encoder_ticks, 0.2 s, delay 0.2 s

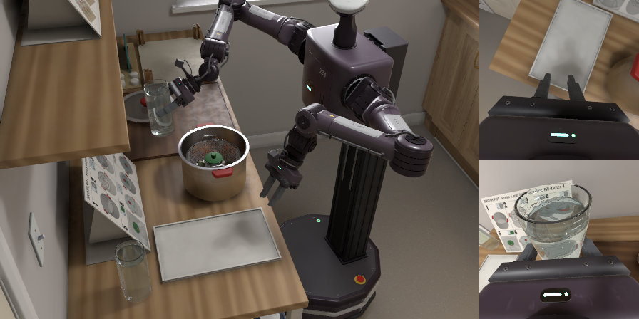R joints 111 50 -108 114 -44 -43 -35, 646 -157 258, 90 5 -43, 0 -99 -12, 76. L joints 127 75 -119 140 -78 -19 -19, 435 281 162, 52 9 -85, 17 -99 0, 34. Torso joints 730. Base. Camera 944 1296 1263, -29 -71 -64, -93 37 1
3311,2615,814,3343,1550,1561,1647,76,3497,2901,692,3637,1164,1827,1836,34,730,0,0,2048

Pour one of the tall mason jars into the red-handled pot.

3331,2508,888,3424,1358,1525,1882,66,3495,2902,690,3638,1166,1824,1834,34,732,0,0,2048
